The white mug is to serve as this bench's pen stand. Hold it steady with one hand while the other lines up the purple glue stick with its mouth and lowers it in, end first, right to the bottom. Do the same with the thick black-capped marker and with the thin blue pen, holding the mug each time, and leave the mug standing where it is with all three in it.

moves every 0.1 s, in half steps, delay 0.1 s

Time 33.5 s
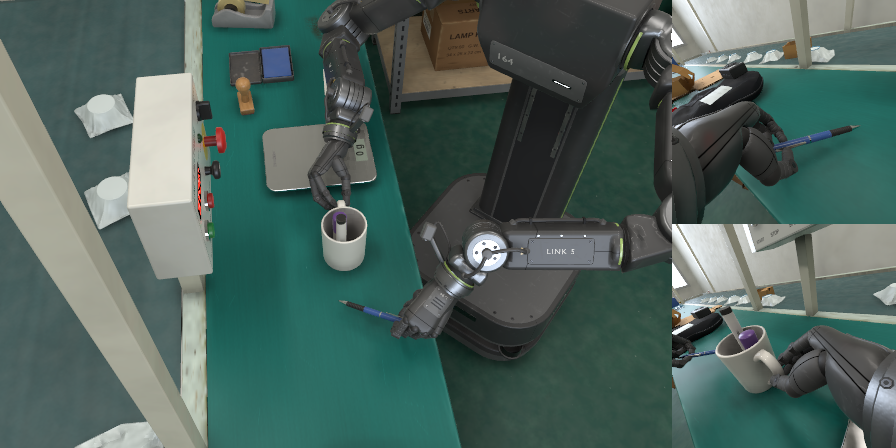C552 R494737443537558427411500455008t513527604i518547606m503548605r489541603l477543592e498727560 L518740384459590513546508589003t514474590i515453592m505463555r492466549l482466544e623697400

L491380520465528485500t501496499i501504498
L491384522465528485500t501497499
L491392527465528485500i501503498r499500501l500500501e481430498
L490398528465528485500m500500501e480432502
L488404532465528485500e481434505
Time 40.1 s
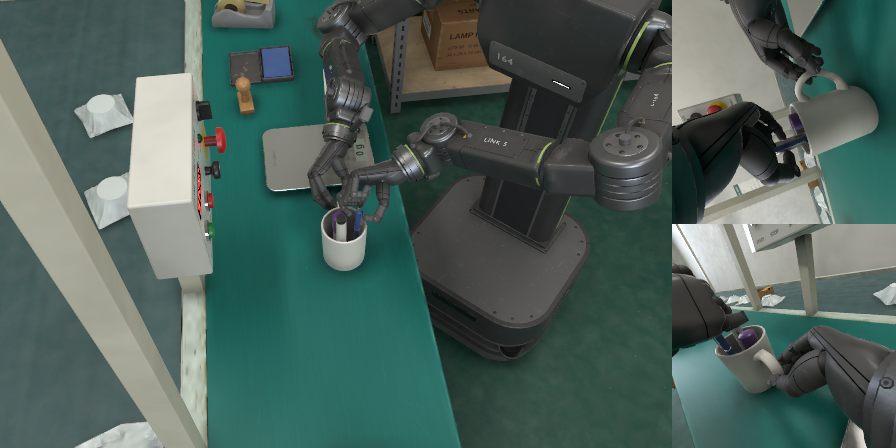C552 R494737443537558427411500455008t514527604i518547606m504548605r489541603l477543592e498727560 L501723422464549421592505462011t515479590i515446592m505463557r491466551l482466546e595673408

Li499498500m500500504r500501503l501501502
Ll501501502
Lt499500501l500500501
Lr500500501l500500501
hold
hold
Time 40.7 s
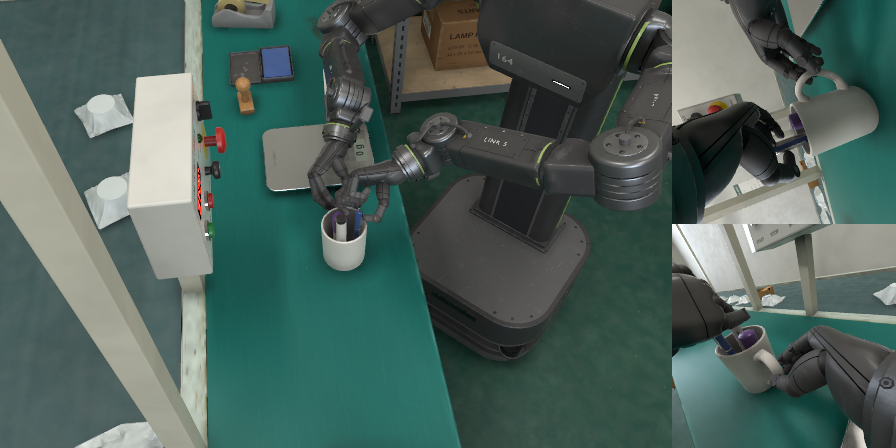C552 R494737443537558427411500455008t514527604i518547606m504548605r489541603l477543592e498727560 L501722422464549421592505462012t514478591i514443592m505463562r491467555l482467549e595673408

Rt501509498i499494498m500497499 L505488504t499505500i499495500
Rt500501500i500499500m500499500 L507476509t499509500i499491500
Rt500499500i500501500m500501500r500501500l500501500 L511450520e500462504
Rt500499500i500502500m500502500r500502500l500502500 L515428530
R502498501t500499500i500502500m500503500r500503500l500503500 L520406539
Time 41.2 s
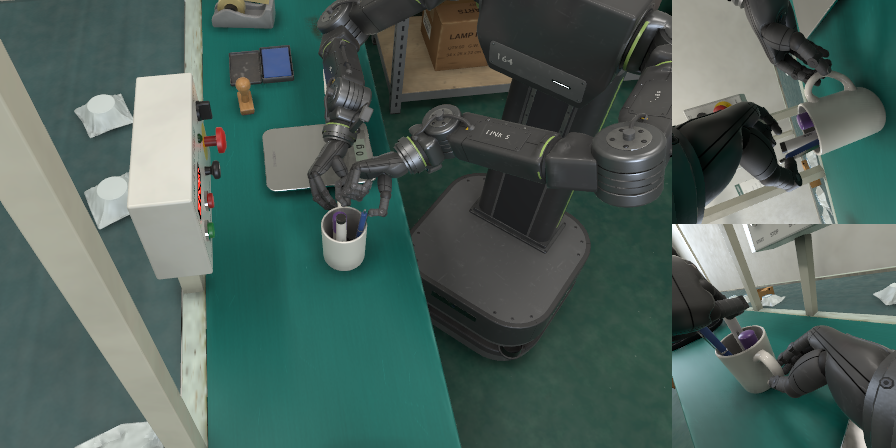C552 R494737443537558427411500455011t513525605i518548606m504549606r489541603l477543592e498727560 L501719424464550421592505462023t513485591i513435592m505463562r491467555l482467550e595671408

R500498504t500498500i500503500m500503500r500504500l500504500 L522398544
R497496512t500493500i500511500m500508500r500512500l500511500 L521410537e506440511
R490494524500502500500t500488500i500515499m500513500r500520500l500516500 L516432529
R478486547i500513499m500512500r500516500l500518500 L510460517
R468482569t500495500e481426575
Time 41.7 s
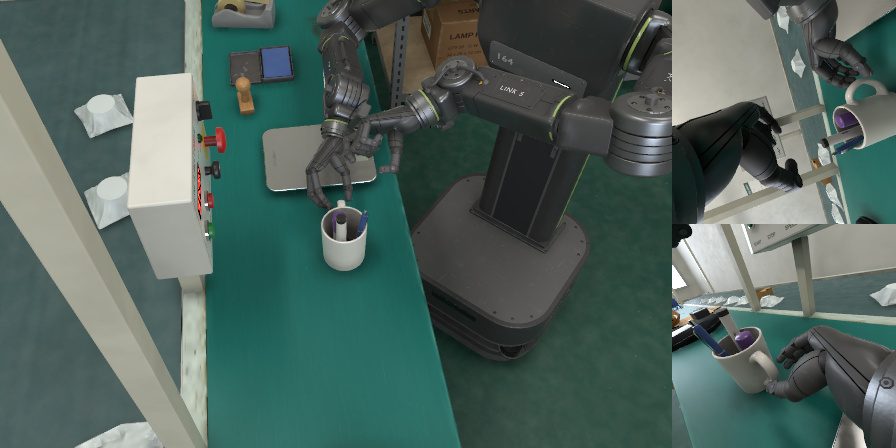C552 R493737445536557427410500455032t513516605i518561606m504561606r489558603l477558592e497726562 L505700432464549421592505462025t513487591i513434592m505463562r491467555l482467550e596658410

R458474589r500505500l500507499
R458472593
R464474578l500501500
R476480555
R489488530
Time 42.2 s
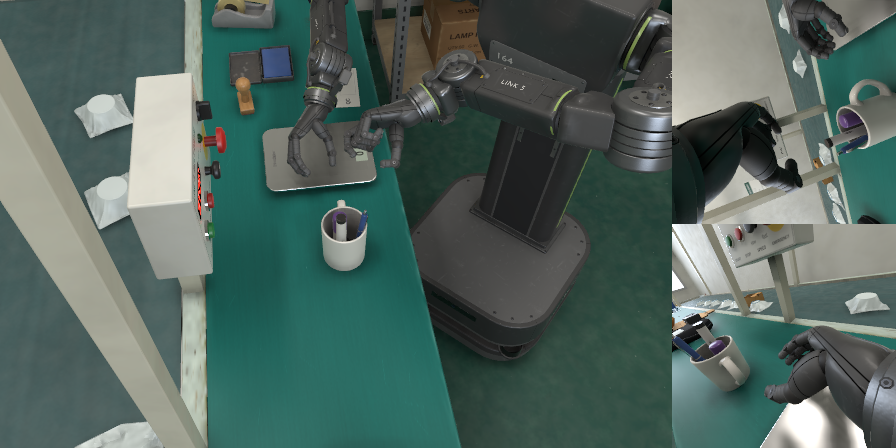C552 R484732463536557426410500456040t513513605i518566605m504565605r489566603l477568592e494706579 L505698433464549421592505462025t513487591i513434592m505463562r491467555l482467550e597657410

hold
hold
hold
hold
hold
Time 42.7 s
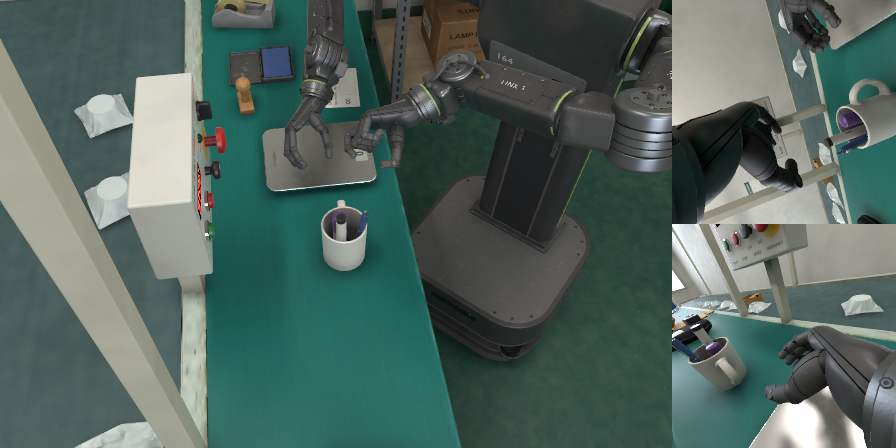C552 R483731465536557427410500456040t513513605i518566605m504565605r489566603l477568592e494700582 L505699433464549421592505462025t513487591i513434592m505463562r491467555l482467550e597657410

hold
hold
R502498501
hold
hold
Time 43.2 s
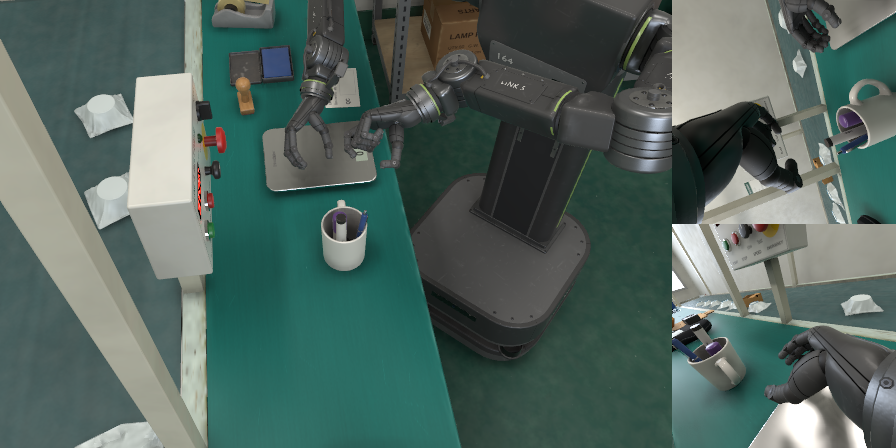C552 R483731465536557427410500456040t513513605i518566605m504565605r489566603l477568592e494700582 L505699433464549421592505462025t513487591i513434592m505463562r491467555l482467550e597657410

done
